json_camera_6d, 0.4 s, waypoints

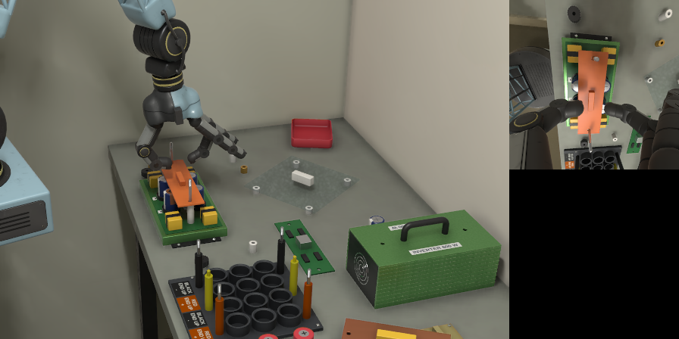R -153 -12 1745, 8 86 50, 95 -23 23, 32, tips 0 -29 158, 30 123 159, 0 27 160, -30 122 159. Base. Camera 922, 2 -88 -47
{"arm": {"position": [-0.153, -0.012, 1.745], "rotation": [-0.311, -0.455, 0.834, 0.947, -0.225, 0.230], "gripper": 0.032, "thumb": [0.000, -0.029, 0.158], "index": [0.030, 0.123, 0.159], "middle": [0.000, 0.027, 0.160], "ring": [-0.030, 0.122, 0.159]}, "base": [0.000, 0.000, 0.000]}

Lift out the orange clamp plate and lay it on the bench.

{"arm": {"position": [-0.150, 0.017, 1.752], "rotation": [-0.299, -0.456, 0.838, 0.951, -0.217, 0.221], "gripper": 0.018, "thumb": [0.000, -0.023, 0.158], "index": [0.030, 0.125, 0.157], "middle": [0.000, 0.018, 0.160], "ring": [-0.030, 0.125, 0.157]}, "base": [0.000, 0.000, 0.000]}
